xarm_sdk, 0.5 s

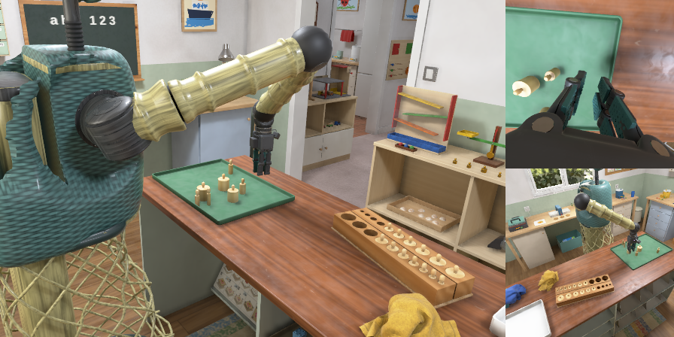R 675 -15 145, -1 -1 -100, -21 -98 1, 24. Base. Camera -284 -1191 727, 57 74 -36, 80 -60 3
arm.set_servo_cartesian([674.8, -14.6, 144.7, 179.5, 0.4, -12.1])
arm.set_gripper_position(182)
base.move(0.0, 0.0, 0.0)

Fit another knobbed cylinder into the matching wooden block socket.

arm.set_servo_cartesian([661.6, 83.7, 135.2, 179.8, 0.4, -12.1])
